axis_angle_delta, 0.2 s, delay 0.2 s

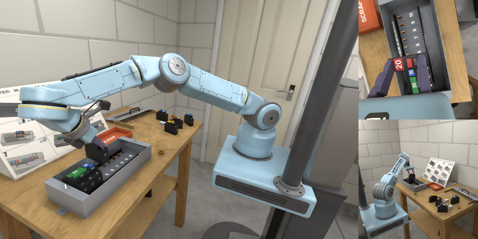R 499 410 1047, -3 -61 -79, -100 5 0, 43. Camera 104 747 1325, 35 -86 -37, -91 -40 6

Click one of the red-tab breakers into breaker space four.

position: 0.0 0.4 -0.1; rotation: -0.10 -0.05 0.99 2.4; gripper: 3.4
